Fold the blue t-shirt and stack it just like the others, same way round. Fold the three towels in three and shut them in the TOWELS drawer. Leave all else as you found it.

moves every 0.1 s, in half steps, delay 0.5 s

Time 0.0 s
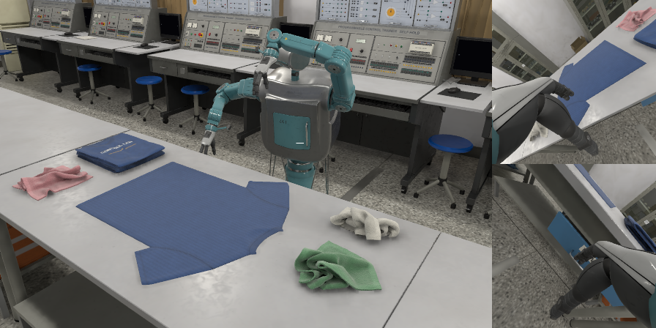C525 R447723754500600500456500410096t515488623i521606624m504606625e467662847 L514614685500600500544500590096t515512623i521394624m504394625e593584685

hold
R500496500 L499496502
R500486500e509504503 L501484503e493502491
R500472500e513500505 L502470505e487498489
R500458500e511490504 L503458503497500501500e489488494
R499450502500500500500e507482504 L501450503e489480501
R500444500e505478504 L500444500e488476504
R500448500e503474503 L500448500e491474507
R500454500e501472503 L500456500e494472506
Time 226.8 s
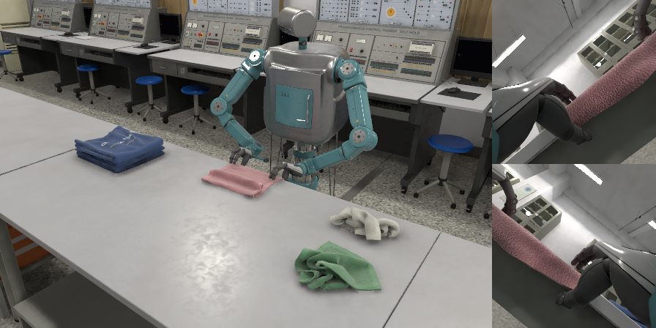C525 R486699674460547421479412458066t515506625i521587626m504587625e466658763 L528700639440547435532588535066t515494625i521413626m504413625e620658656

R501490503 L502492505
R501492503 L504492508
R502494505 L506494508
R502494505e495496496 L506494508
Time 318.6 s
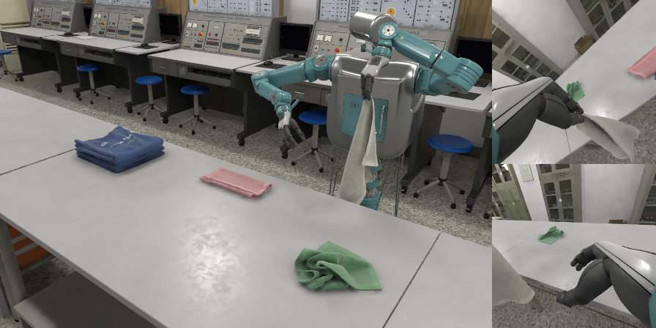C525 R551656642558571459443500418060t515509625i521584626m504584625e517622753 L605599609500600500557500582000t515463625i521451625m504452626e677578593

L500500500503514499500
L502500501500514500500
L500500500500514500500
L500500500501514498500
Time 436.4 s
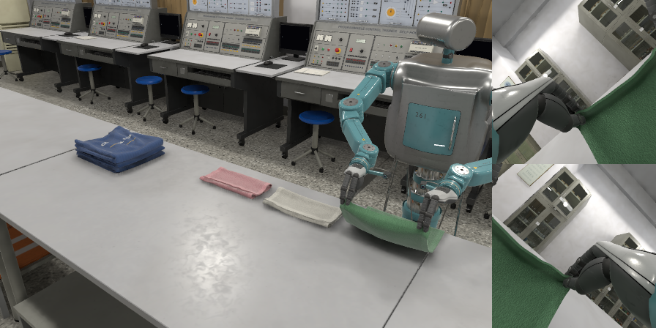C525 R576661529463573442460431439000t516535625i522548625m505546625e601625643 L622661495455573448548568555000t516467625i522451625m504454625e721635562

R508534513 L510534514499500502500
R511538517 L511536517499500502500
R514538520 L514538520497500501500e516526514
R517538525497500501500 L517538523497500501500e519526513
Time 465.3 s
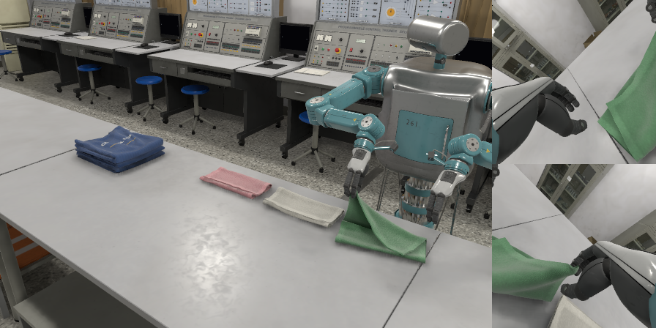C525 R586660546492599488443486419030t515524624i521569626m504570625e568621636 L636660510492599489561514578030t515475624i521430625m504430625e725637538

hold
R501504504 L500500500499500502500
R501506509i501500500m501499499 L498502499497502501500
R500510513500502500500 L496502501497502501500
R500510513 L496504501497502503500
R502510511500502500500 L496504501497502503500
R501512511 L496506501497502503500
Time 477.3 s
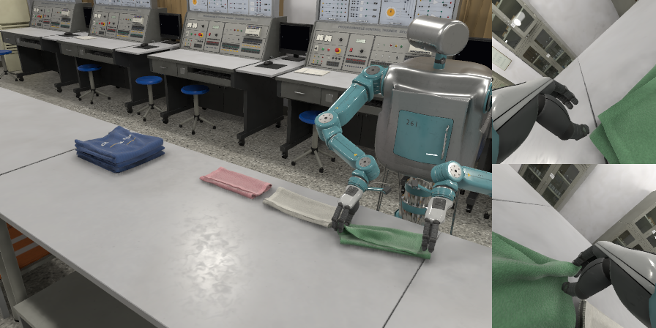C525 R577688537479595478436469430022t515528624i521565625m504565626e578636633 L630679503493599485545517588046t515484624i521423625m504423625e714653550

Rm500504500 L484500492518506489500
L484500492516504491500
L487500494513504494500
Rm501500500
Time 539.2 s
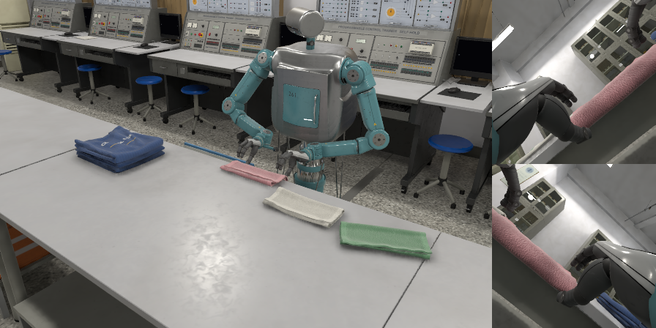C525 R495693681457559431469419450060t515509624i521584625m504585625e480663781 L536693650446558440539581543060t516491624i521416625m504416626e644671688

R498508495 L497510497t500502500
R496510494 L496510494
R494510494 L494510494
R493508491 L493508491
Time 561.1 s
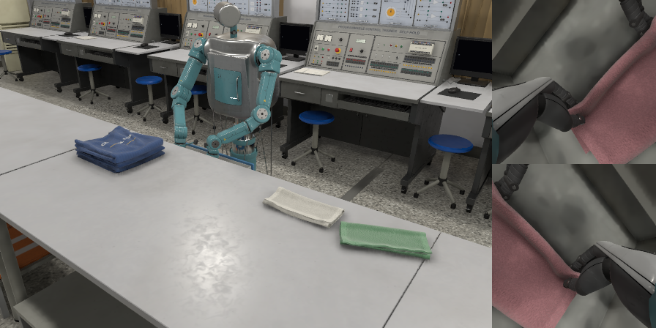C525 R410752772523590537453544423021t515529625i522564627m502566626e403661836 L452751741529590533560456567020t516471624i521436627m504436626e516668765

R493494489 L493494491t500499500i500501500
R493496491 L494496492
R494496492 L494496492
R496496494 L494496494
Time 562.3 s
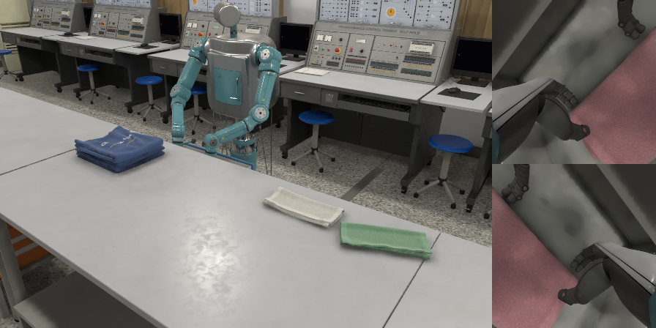C525 R408749768522591536453543423051t515514624i521580625m504580625e403659834 L449749738529590532560457568050t515486624i521421625m504421625e513667763

R501478503497500501500 L502478501496500505500e526500492
R501470504494500504500t500496500i500504500 L503470503496500505500
R502468505494500504500m500501500 L505468504494500504500
R502466505495500502500e471496522 L502464505494500504500
R503462503492500504500e469494521 L502460505494498506500
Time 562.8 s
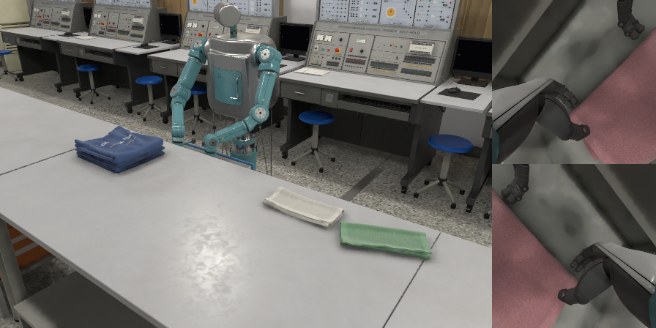C525 R408748768522591536453542423052t515513624i521580625m504581625e402659834 L449748738528591531560458568052t515487624i521420625m504420625e514667763

R503454503492500504500 L503454503494498506500
R504450506492500506500 L505450504494500506500
R502442505489500507500 L502442505490500509500
R502438505486500510500 L504438506485500512500
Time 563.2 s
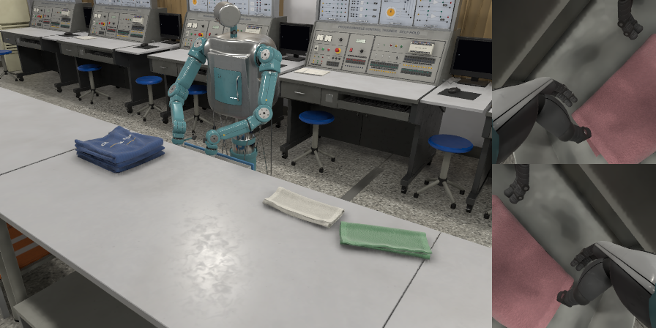C525 R408741769520593532451538421060t515510624i521584625m504584625e397659839 L450741738525593527562463569060t515491624i521416625m504416625e521667762

R504430506482500511500 L504430506482500515500
R506426506479500512500 L504424506482500515500
R504422506478500514500 L504420506481500517500
R502418505478500514500e476486521 L504418506481500519500
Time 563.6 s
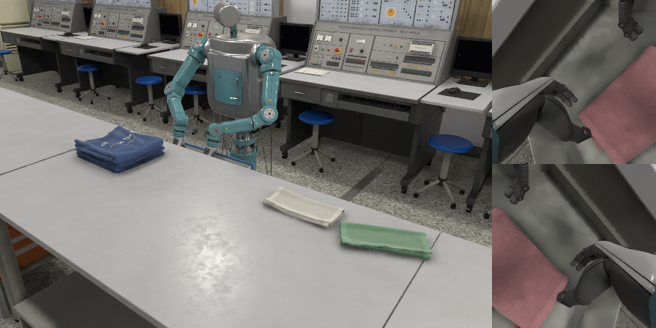C525 R409731770516596525450530419060t515510624i521584625m504584625e391658845 L450730739519596522563471572060t515491624i521416625m504416625e528668761

R501416504476500515500e475484517 L503416503478500520500
R497414501475500517500 L497414501476500519500
R489414496473500516500 L487412495474500521500e510494491
R476412490471500517500 L476412490473500522500
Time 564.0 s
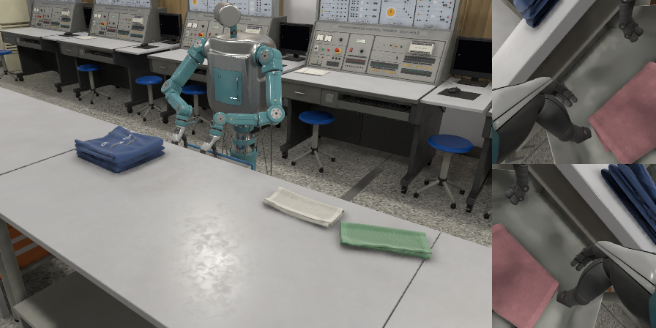C525 R409717770508599513448515416060t515510624i521584625m504584625e386657852 L451716739509599510565486575060t515491624i521416625m504416625e536667762

R465418484471500517500 L466420482475500523500
R462428481473500518500 L461428478476500521500
R461442478475500517500 L460444476479500518500
R462456474478500514500e485482506 L462458474481502517500
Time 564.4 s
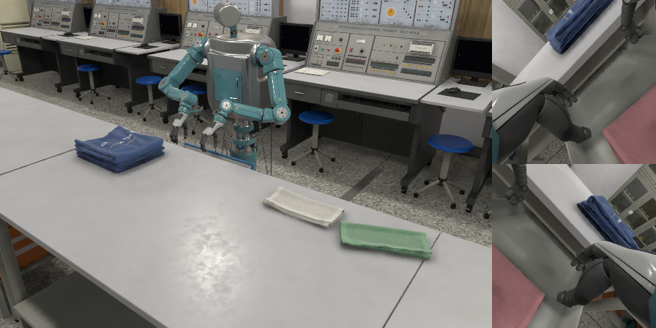C525 R408699770496600494448493415060t515510624i521584625m504584625e381654855 L450698739494600494566509575060t515491624i521416625m504416625e541666761

R463466472482500511500 L462468470485502514500
R464472469484500509500 L460472469485502512500
R462478468487502508500 L460478467488502511500
R463482466489502507500 L465482467490502509500
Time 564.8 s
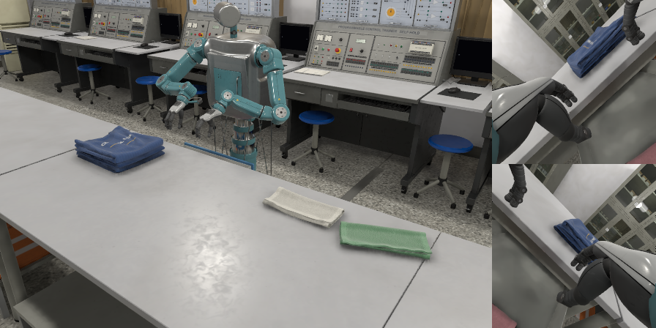C525 R401682766484595473450469419060t515510624i521584625m504584625e377650858 L442681735478595476562533571060t515491624i521416625m504416625e537666760

R469486468489502507500 L466486469491500507500e477492486
R472490471492500506500 L467490472494500506500e479494488
R473492474492500506500 L471492473494502506500e482496492
R475494474492502504500 L475496474494502506500e485496495
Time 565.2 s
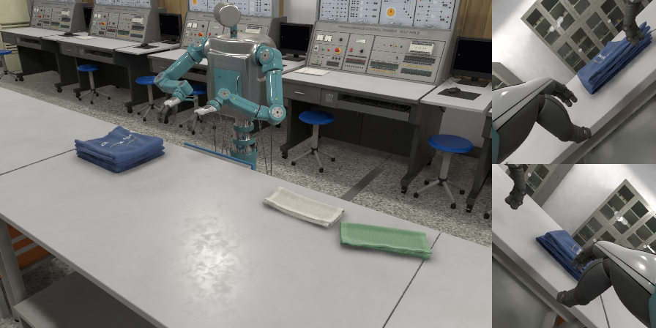C525 R393675759476589462453455424060t515510624i521584625m504584625e375648858 L433674728469589466559546566060t515491624i521416625m504416625e533665758

R477496475492502504500 L476498477494500506500e484496497
R480498478494500504500 L479498480496500505500
R487500487 L487498487
R495500496 L496500494
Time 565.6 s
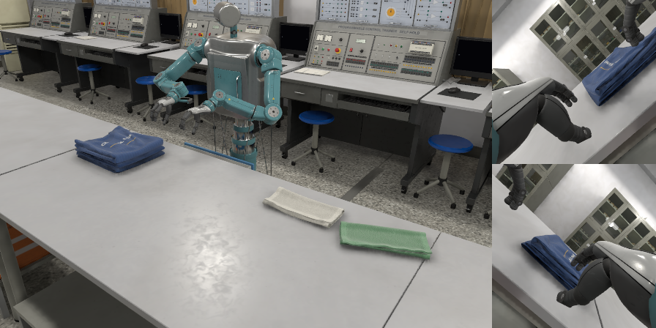C525 R386672753472585456454448428060t515510624i521584625m504584625e375647856 L426671721464585461557553563060t515491624i521416625m504416625e528664756

hold
hold
B500502500
L500500500498500499500 B501505500
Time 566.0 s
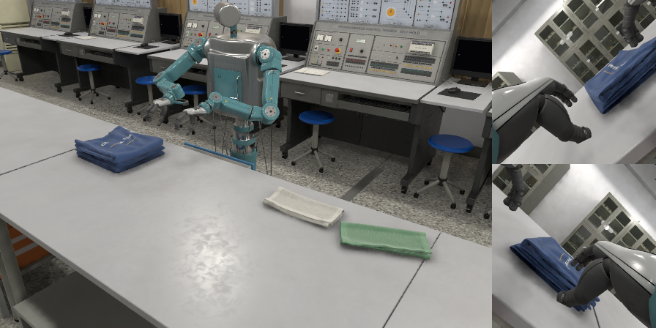C525 R381671747469582452456443431060t515510624i521584625m504584625e375647854 L421671716461582458555557561060t515491624i521416625m504416625e525663755

B501511500
B501517500
B502522500
B502527500
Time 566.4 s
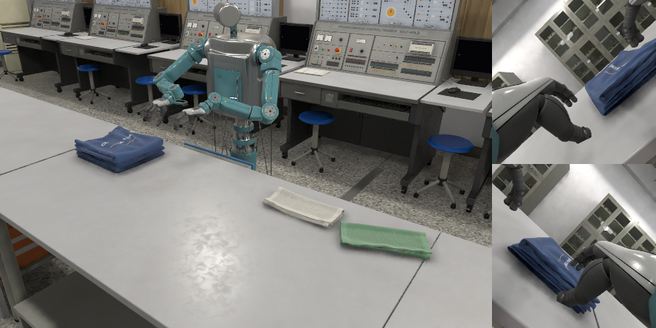C525 R381671747469582452456443431060t515510624i521584625m504584625e376647854 L421671716461582458555557560060t515491624i521416625m504416625e525663755

B503532500
B503537500
B504542500
B504546500
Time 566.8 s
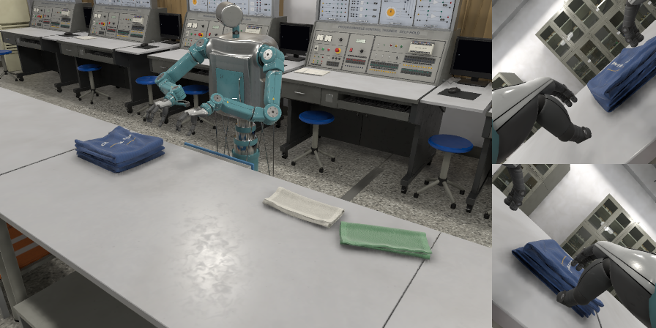C525 R387671742469582452456443431060t515510624i521584625m504584625e381647850 L427671710461582457555558560060t515491624i521416625m504416625e530663750

B504550500
B504554501
B505558501
B506561500
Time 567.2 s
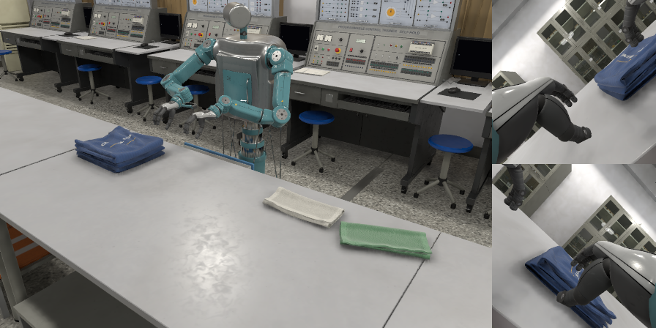C525 R398671732469582452456443431060t515510624i521584625m504584625e393647839 L438671700461582457555558560060t515491624i521416625m504416625e542663739

B506564500
B506566500
B506568500
B506569500
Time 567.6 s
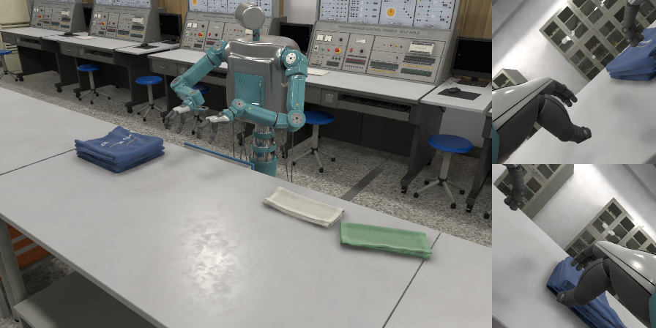C525 R418671713469582452456443431060t515510624i521584625m504584625e410647822 L459671682461582457555558560060t515491624i521416625m504416625e560663723

B506570500
B506571500
B506572500
B506571500
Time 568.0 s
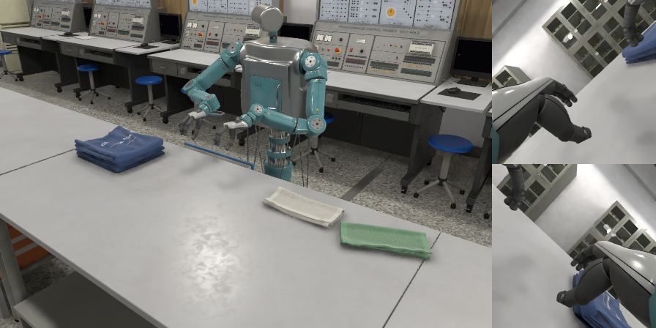C525 R440671692469582452456443431060t515510624i521584625m504584625e432647802 L481671661461582457555558560060t515491624i521416625m504416625e582663703

B506570500
L499500502 B506570501
B506569501
B505566500
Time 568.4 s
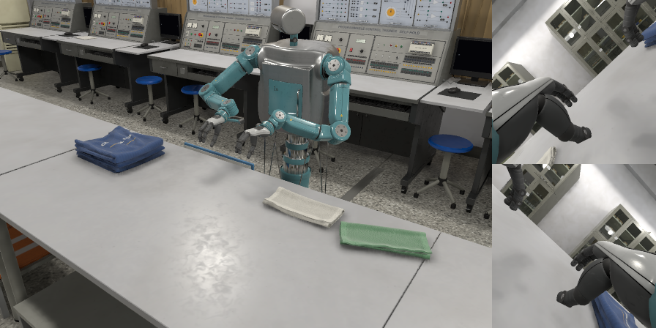C525 R464671670469582452456443431060t515510624i521584625m504584625e456647780 L505671639461582457555558560060t515491624i521416625m504416625e605663681

B505564500
B505561500
B505558500
B505555500
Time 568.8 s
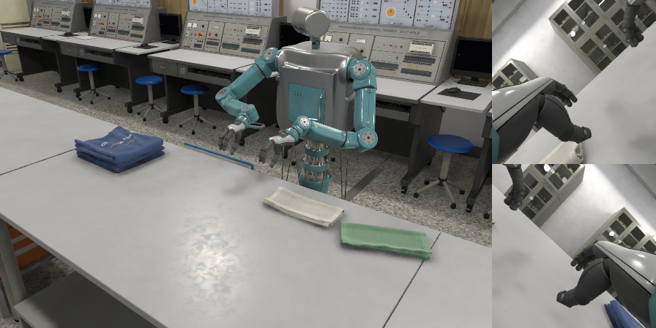C525 R487671649469582452456443431060t515510624i521584625m504584625e479647758 L528671618461582457555558560060t515491624i521416625m504416625e629663660

B505551500
B504547500
B504543500
B503538500
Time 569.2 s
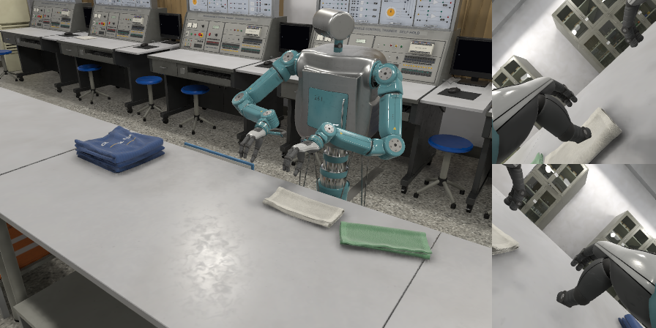C525 R505671633469582452456443431060t515510624i521584625m504584625e499647740 L546671602461582457555558560060t515491624i521416625m504416625e649663641

B503533500
B502528500
B502523500
B502517500
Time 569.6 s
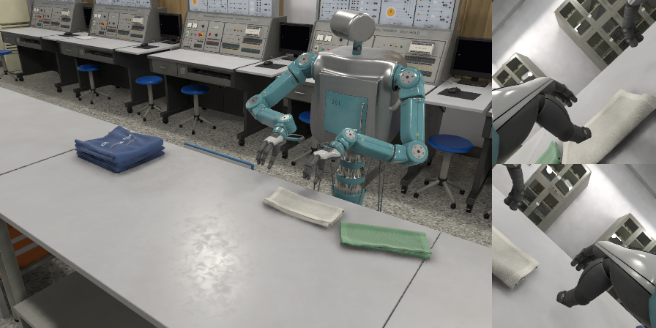C525 R521671618469582452456443431060t515510624i521584625m504584625e515647725 L562671587461582457555558560060t515491624i521416625m504416625e665663626

B501512500
B500506500
hold
hold
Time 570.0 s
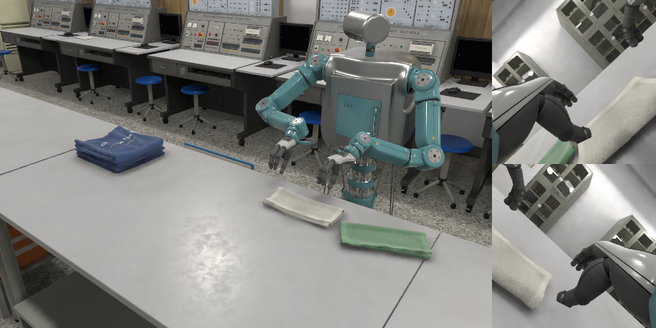C525 R531671608469582452456443431060t515510624i521584625m504584625e525647716 L572671578461582457555558560060t515491624i521416625m504416625e675663617

hold
hold
R497500490 L497500490
R492502480 L493502483
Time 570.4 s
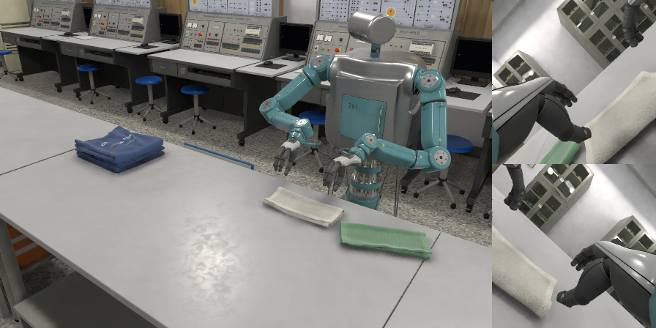C525 R533671607469582452456443431060t515510624i521584625m504584625e527647714 L574671576461582457555558560060t515491624i521416625m504416625e677663615

R488504473 L490506475
R486506468 L487508470
R483510463 L485512463
R483516458 L484518461
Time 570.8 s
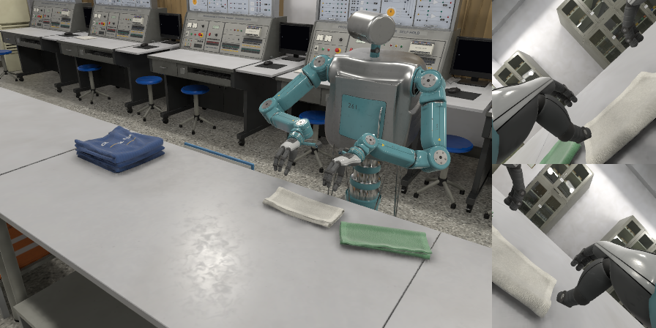C525 R532671606469582452456443431060t515510624i521584625m504584625e527647714 L573671575461582457555558560060t515491624i521416625m504416625e677663615

R482522460 L485524463
R483526464 L486526468
R486530472498498499500e511500481 L488528475
R490530480 L489528482500498500500
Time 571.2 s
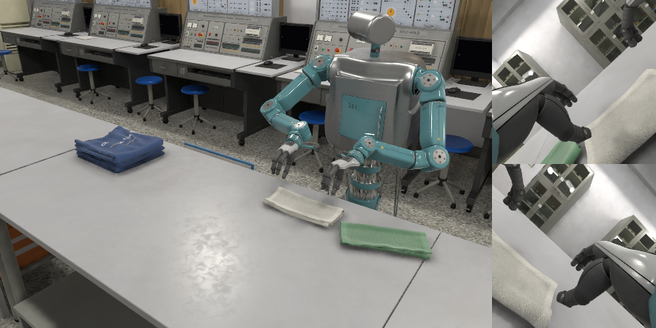C525 R530672600469582452456443430060t515510624i521584625m504584625e529647709 L571673569461582457555558560060t515491624i521416625m504416625e674662613

R491528489 L493530489
R494528492 L496528494
R496526494 L497524497
R497520497 L497518497
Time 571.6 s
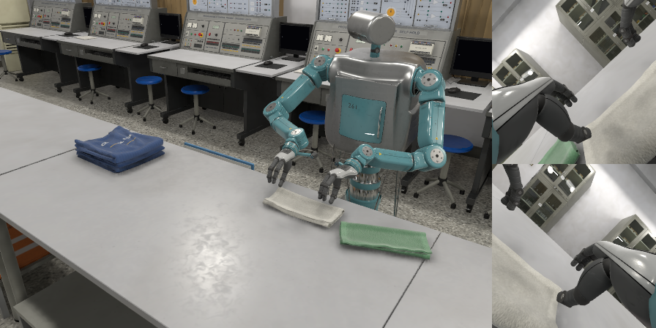C525 R526678592470582452456443430060t515510624i521584625m504584625e532647703 L567678562461582458555557560060t515491624i521416625m504416625e671661613

R500512500 L499512497
hold
hold
hold
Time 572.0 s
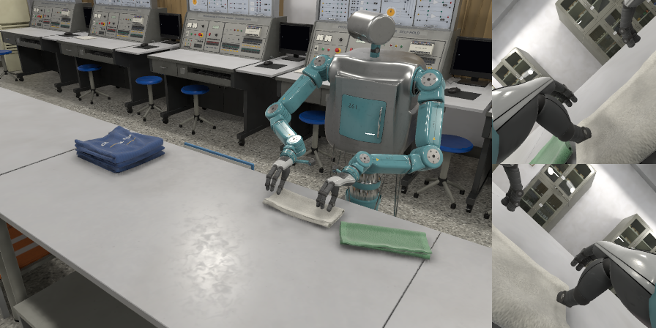C525 R525684590470582451456443431060t515510624i521584625m504584625e534648701 L566684561462582457555557561060t515491624i521416625m504416625e669662615

hold
hold
R498498499 L499500502
Lt499500500
L497500501
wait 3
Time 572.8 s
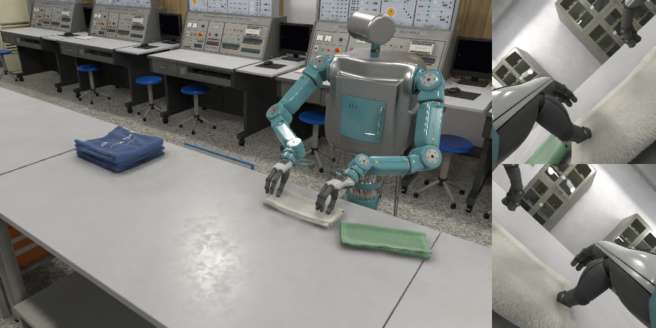C525 R525685590470582451456443431060t515510624i521584625m504584625e535649701 L566685560462582457555557561060t515491624i521416625m504416625e669662615

R500502500
L500502500t501500500
R500504500 L500506500
R500504500 L500506500
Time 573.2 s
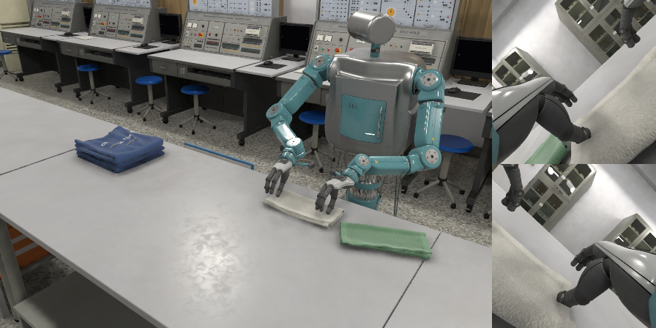C525 R525685590470582451456443431060t515510624i521584625m504584625e535649701 L566685560462582457555557561060t514491624i521416625m504416625e668662615

R500504500 L500504500
R500504500 L500504500
R500506500 L500506500
L500506500t501501501
R498504499
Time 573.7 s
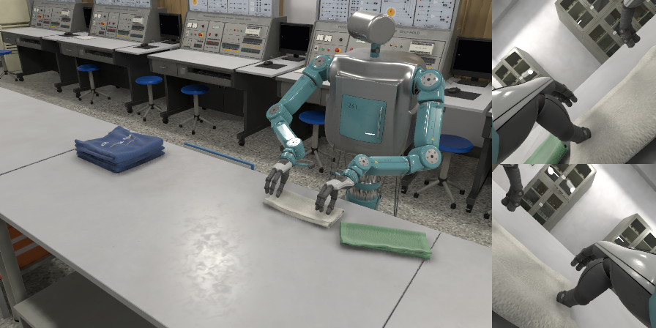C525 R525686590470582451456443431060t515510624i521584625m504584625e535649701 L566686560462582457555557561060t515490624i521416625m504416625e668662615

R500504500
R501504503 L502504501t501502500
R502504505t500499500 L503506503t501503500
R504504508t500498500 L506506506
